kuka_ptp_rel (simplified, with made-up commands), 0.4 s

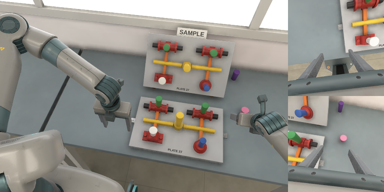R joints 98 92 -108 121 -116 52 -143, 542 -537 108, 56 0 -83, 0 -100 0, 90. L joints 107 12 -108 126 95 -69 110, 406 -12 125, 1 0 -100, -1 -100 0, 90. Torso joints 722. Base. Camera 14 -218 964, 55 12 -83, 18 -98 -2

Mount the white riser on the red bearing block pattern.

L: PTP_REL {A1 -0.19, A2 0.64, A3 -0.37, A4 0.67, A5 -0.61, A6 0.11, A7 0.12}
